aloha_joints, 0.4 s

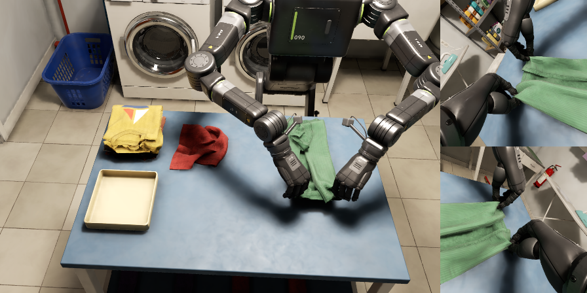R joints 78 29 -80 76 76 -52 1, 602 -79 72, 0 0 -100, 71 71 0, 0, tips 16 48 124, 18 60 125, 3 50 127, -12 48 121, -27 49 110. L joints 76 27 -77 75 74 -54 2, 603 62 70, 0 0 -100, -71 71 0, 0, tips 17 -44 124, 22 -59 127, 3 -46 124, -13 -47 122, -28 -49 109. Torso joints 287. Base. Camera 1345 -282 1034, -69 -1 -73, -4 100 2
[1.332, 0.464, -1.351, 1.304, 1.284, -0.941, 0.027, 0.00, 0.017, -0.044, 0.124, 0.022, -0.059, 0.127, 0.003, -0.046, 0.124, -0.013, -0.047, 0.122, -0.028, -0.049, 0.109, 1.360, 0.510, -1.394, 1.323, 1.334, -0.916, 0.010, 0.00, 0.016, 0.048, 0.124, 0.018, 0.060, 0.125, 0.003, 0.050, 0.127, -0.012, 0.048, 0.121, -0.027, 0.049, 0.110, 0.287, 0.000, 0.000, 0.000]

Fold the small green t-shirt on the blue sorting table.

[1.366, 0.539, -1.338, 1.480, 1.216, -0.976, 0.141, 0.00, 0.022, -0.088, 0.095, 0.019, -0.028, 0.112, 0.005, -0.037, 0.119, -0.013, -0.047, 0.122, -0.028, -0.050, 0.109, 1.393, 0.583, -1.381, 1.495, 1.262, -0.940, 0.126, 0.00, 0.022, 0.090, 0.096, 0.020, 0.036, 0.115, 0.006, 0.034, 0.118, -0.012, 0.048, 0.121, -0.027, 0.049, 0.110, 0.287, 0.000, 0.000, 0.000]
